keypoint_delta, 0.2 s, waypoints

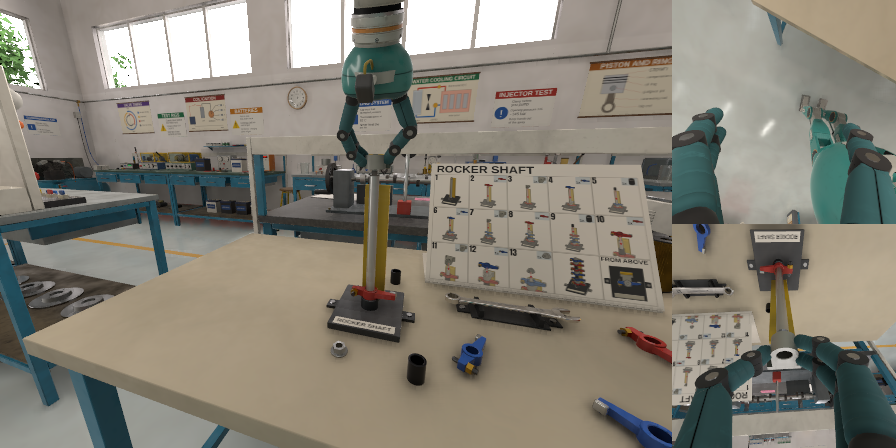R 62 -3 417, 9 88 47, -97 -3 25, 23, tips 0 -21 145, 12 19 146, -12 20 147. L -366 -61 102, -1 100 0, 100 1 7, 126, tips 0 75 145, 12 -74 147, -12 -74 147. Base. Head 5 15. Camera 282, 0 26 97, 100 0 0

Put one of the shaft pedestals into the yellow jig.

R500510500486500504514500496t500520492i500484494m500483494 L500499499
